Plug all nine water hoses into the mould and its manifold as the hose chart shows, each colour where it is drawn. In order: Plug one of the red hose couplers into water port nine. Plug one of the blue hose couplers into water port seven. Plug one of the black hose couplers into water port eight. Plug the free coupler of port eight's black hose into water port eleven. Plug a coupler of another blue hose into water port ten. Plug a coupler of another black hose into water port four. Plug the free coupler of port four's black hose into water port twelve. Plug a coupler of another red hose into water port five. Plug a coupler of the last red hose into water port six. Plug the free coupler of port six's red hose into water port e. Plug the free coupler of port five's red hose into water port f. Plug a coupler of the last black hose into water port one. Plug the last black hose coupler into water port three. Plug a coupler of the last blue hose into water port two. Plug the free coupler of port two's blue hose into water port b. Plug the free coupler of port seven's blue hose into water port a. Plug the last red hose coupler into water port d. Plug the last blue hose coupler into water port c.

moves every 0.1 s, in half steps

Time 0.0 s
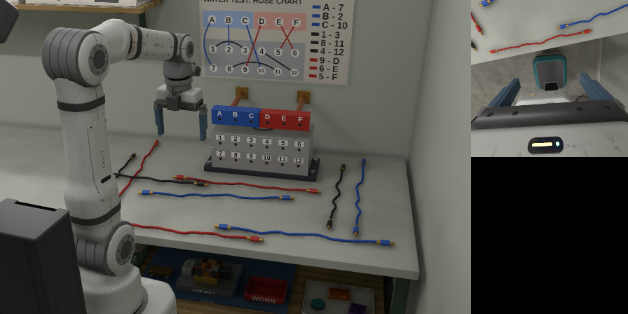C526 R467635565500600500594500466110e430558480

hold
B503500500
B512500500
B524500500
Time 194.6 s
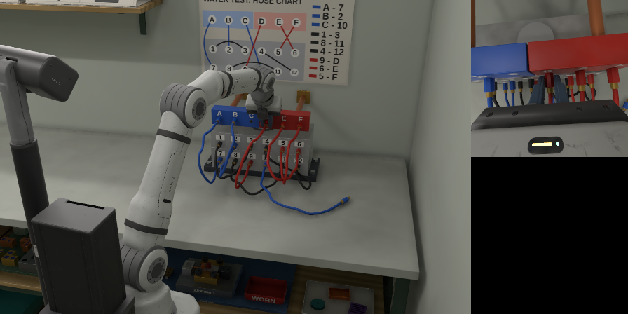C526 R528667661512585551597500477016e469608553

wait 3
R499498498500500500520
R500498500
hold
R500496500
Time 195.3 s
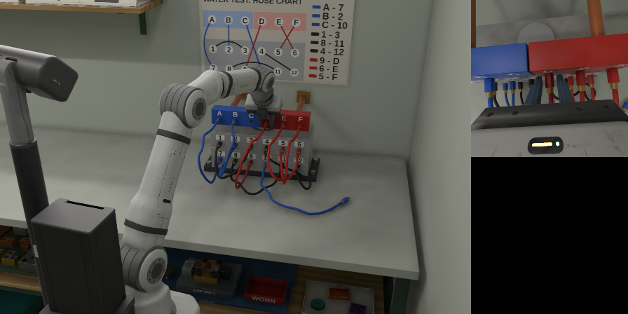C526 R528667661513585552597500477026e469609553

R506482487
R515464471500502500500
R545458459500506500500
R576464456500512500500
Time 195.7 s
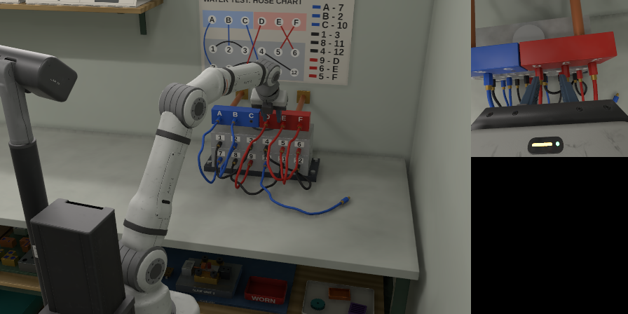C526 R533660656514585551597500475036e470607550

R602480456500514500500
R609492456500516500500
R612508456500518500500
R611522455500518500500
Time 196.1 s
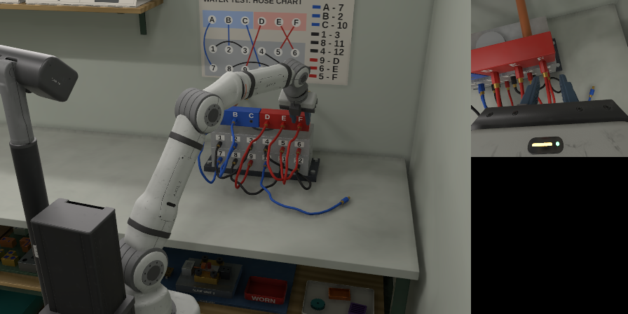C526 R559659645520585549592500462036e479611550

R605538452500516500500
R594552449500516500500
R585568450499518498500
R573582451499518498500
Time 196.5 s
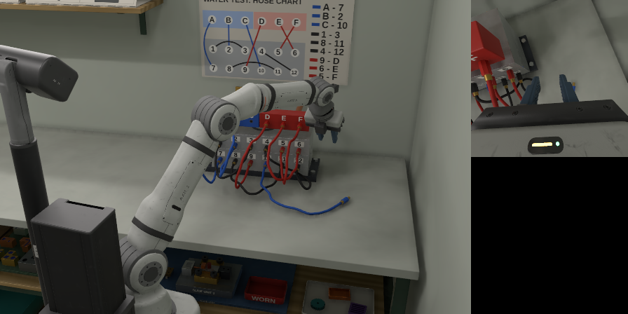C526 R577670635525585546588500452036e489616549

R561590451500520500500
R553596449500524500500
R542602451499526498500
R530606457499526498500
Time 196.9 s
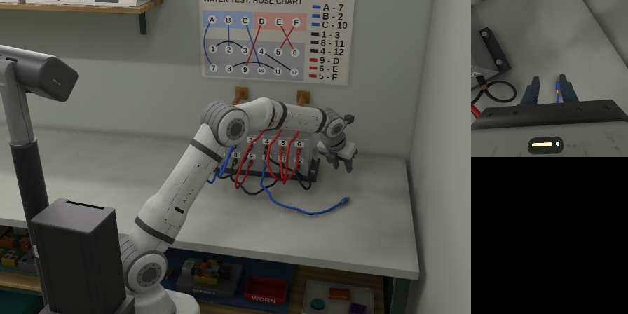C526 R589694623534585540577500436036e494618548

R520600468500522500500
R512588478500514500500
R505566490500508500500
R501542497
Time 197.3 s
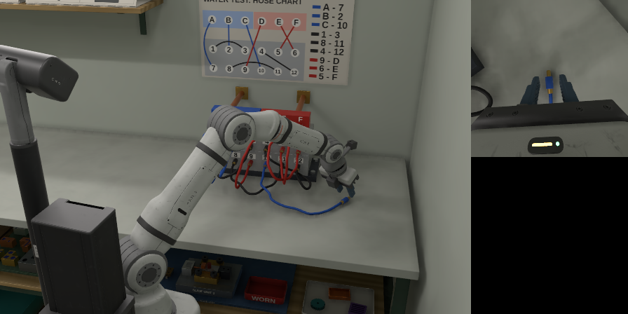C526 R591710619537585537570500429036e498622549

R499520498
hold
R500500500
hold
R500500500500500500497
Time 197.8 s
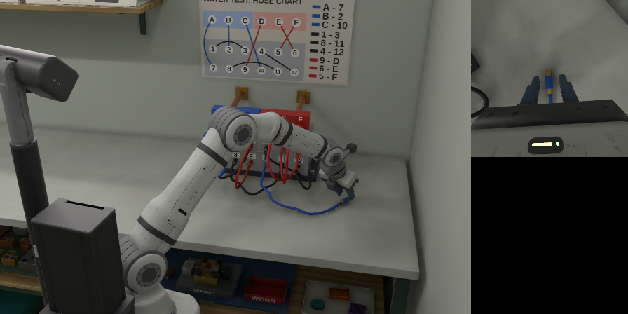C526 R591713619537585537570500429036e499623550

R497508499500500500497
R497516499
R497522499500498500500
R499522498500498500497
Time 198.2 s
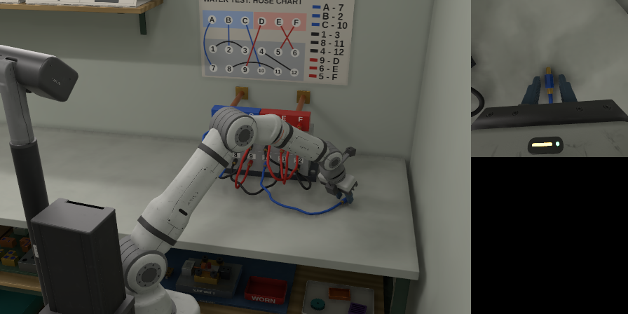C526 R591716619537585537571500429033e500624550

R499516498
R499510498
hold
R497504499
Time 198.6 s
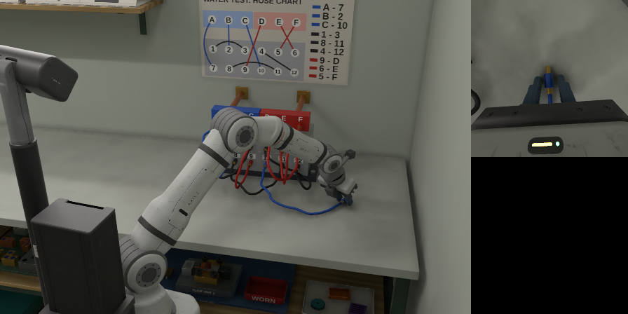C526 R591718618537585538571500430030e500624550

R497504499500500500471
hold
hold
hold
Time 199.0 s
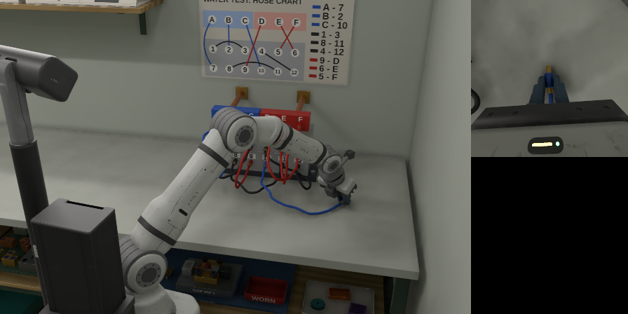C526 R591718618538585538571500430015e500624550

hold
hold
R500480500
R498452497500498500500
R491418489500494500500
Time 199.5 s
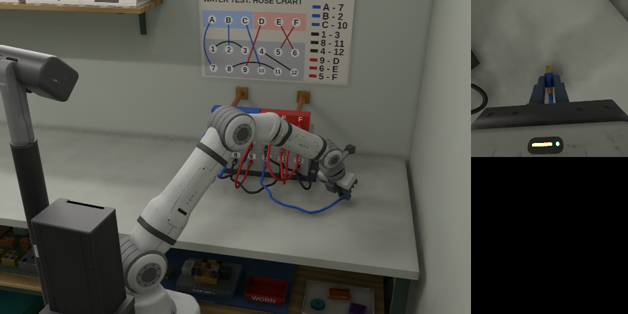C526 R590711618537585538572500430015e499622549

R482398479500492500500
R470390465500486500500
R456394454500480500500
R442402447500478500500
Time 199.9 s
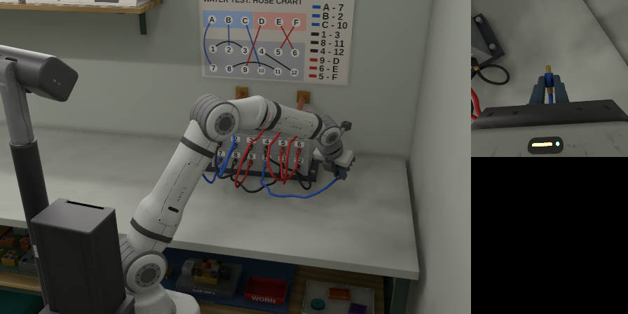C526 R584691611534585541578500438015e489612540

R430410447498478501500
R417416451499478503500
R406426461501480502500
R395436473500482500500
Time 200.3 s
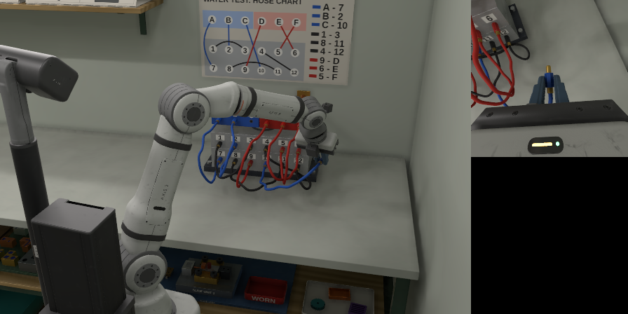C526 R564671600526584547588500452015e472601528

R386446485498482501500
R381456503498482501500
R379466518498482501500
R383472540499484503500
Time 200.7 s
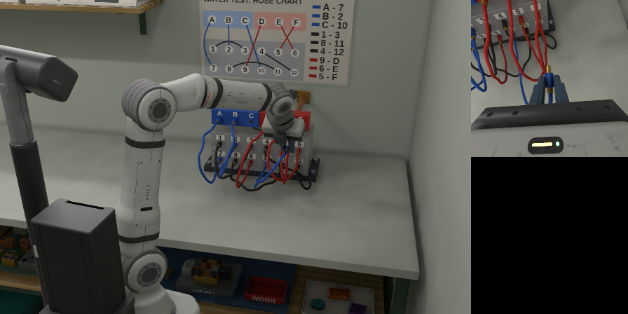C526 R538662603520585549593499463015e454595519

R389474557501486502500
R400478574501486502500
R409482587500488500500
R427492601500490500500
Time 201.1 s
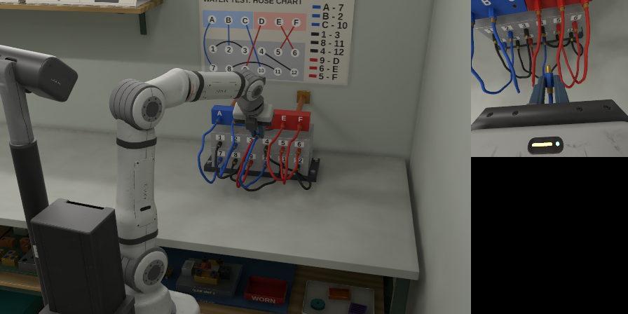C526 R517657620515585550596499472015e448595518

R444504612501492502500
R465520620501494502500
R482532621501494502500
R499536610
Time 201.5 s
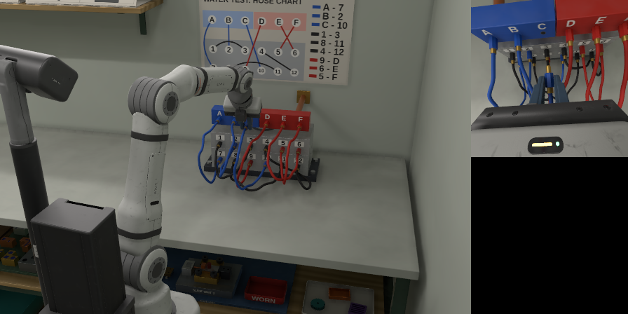C526 R511662645512585551597500477015e455598533

R507536593
R509528566
R508520542
R506510520
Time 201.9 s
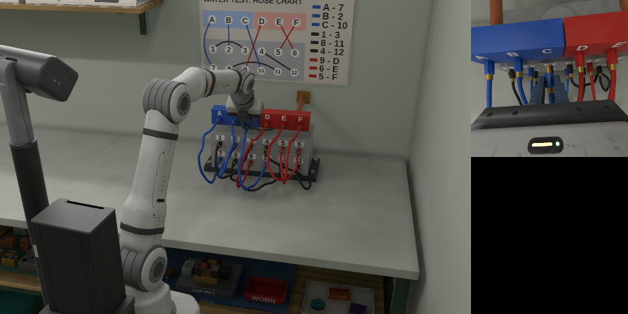C526 R513667657512585551597500477015e461603546

hold
hold
hold
R503498508
R505494516
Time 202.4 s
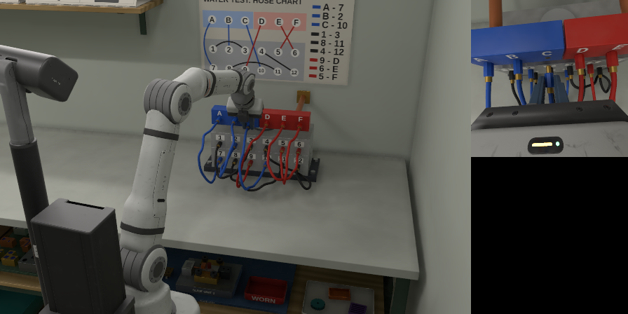C526 R513667658512585552597500477015e461603547

R504496517
R503498515
R503500512
R503500512
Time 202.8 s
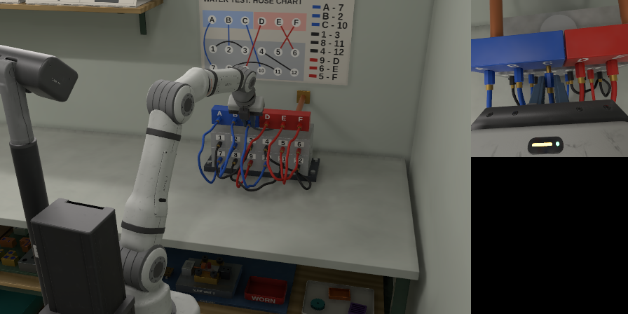C526 R514667662512585552597500477015e462605550

R502498511
R503500512
R503500512
hold
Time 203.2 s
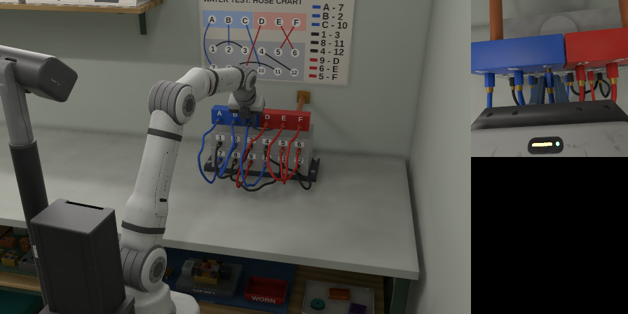C526 R514667663512585551597500477015e463606551

hold
hold
R504500517502500499500
R506500525
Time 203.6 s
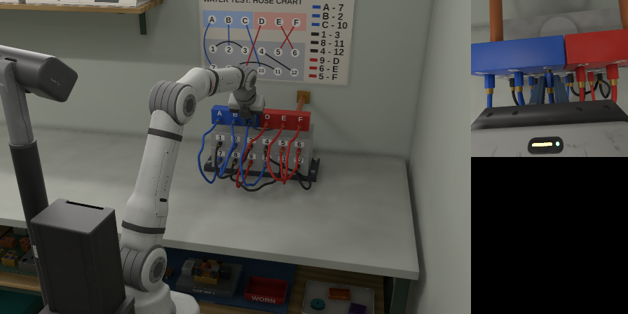C526 R514667663512586550597500477015e463606552

R507500529
R507500533
R508502535
R508502535
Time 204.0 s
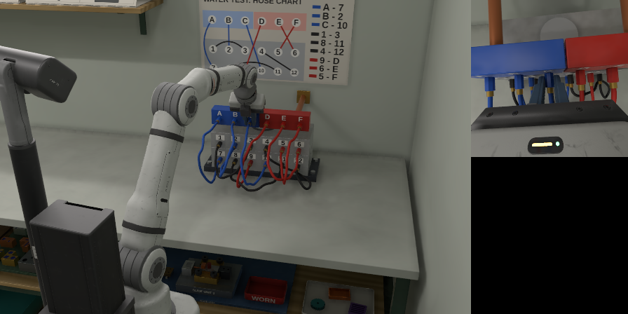C526 R515667665511587548597500477015e464608555

hold
hold
R505502518
R502502506508500497506
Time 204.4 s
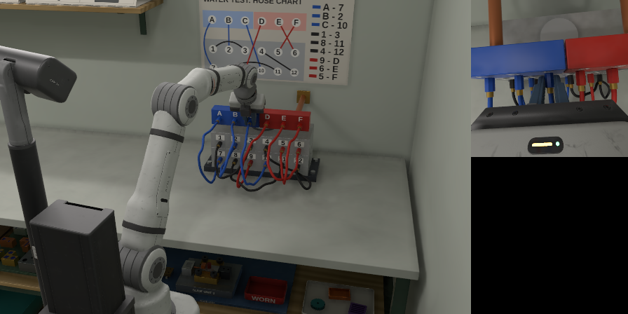C526 R515667665511587549597500477015e464608554

R500500500
R500500496
hold
hold
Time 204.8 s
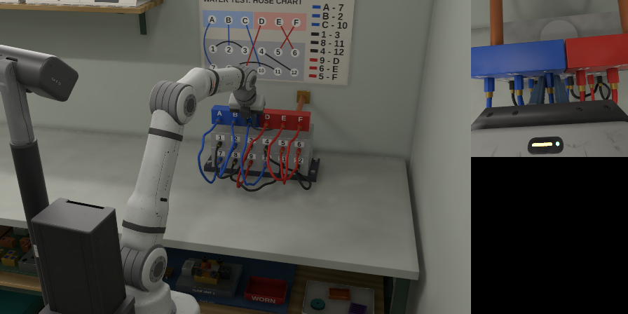C526 R515667665512585552597500477016e463606552

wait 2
R499500498500500500520
hold
R500500500
R501496497
R500480486
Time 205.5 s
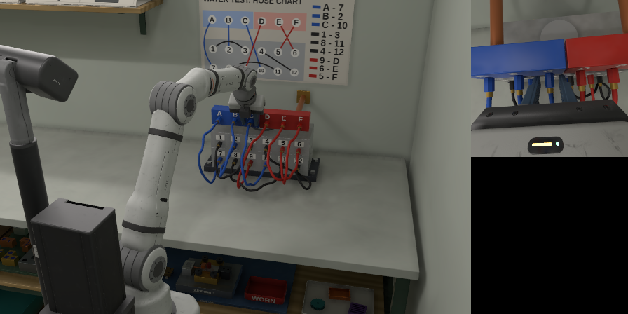C526 R515667664512585552597500477036e463606552

R504464469498502501500
R518452446497506502500
R533448429497508502500
R543448415494510502500
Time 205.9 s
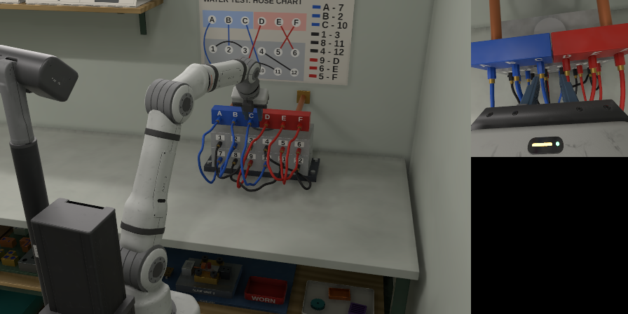C526 R518657654513586550596500474036e462603545

R549450409492510503500
R550450408492510503500
R550448408491510501500
R549446409491510501500
